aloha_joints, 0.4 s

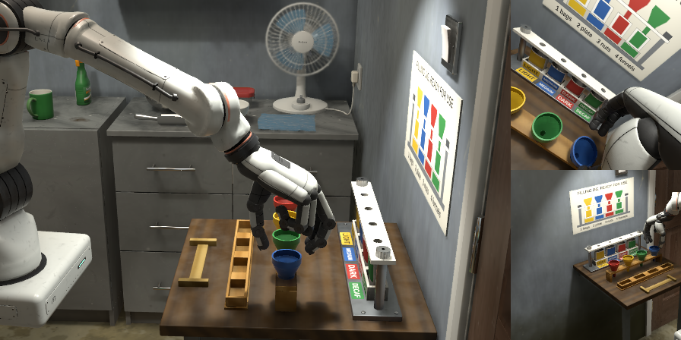R joints 14 9 103 11 39 -43, 670 -81 129, 0 0 -100, 100 10 0, 65, tips 21 23 177, 34 110 178, 9 109 178, -14 57 94, -30 55 84. Torso joints 375. Base. Camera 754 -1206 694, -12 93 -35, 99 13 1
[0.238, 0.164, 1.793, 0.190, 0.686, -0.754, 0.48, 0.021, 0.023, 0.177, 0.034, 0.110, 0.178, 0.009, 0.109, 0.178, -0.014, 0.057, 0.094, -0.030, 0.055, 0.084, 0.375, 0.000, 0.000, 0.000]

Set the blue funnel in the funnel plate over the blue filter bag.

[0.238, 0.174, 1.807, 0.208, 0.665, -0.760, 0.48, 0.022, 0.023, 0.177, 0.034, 0.110, 0.178, 0.008, 0.109, 0.178, -0.014, 0.057, 0.094, -0.030, 0.055, 0.084, 0.375, 0.000, 0.000, -0.001]
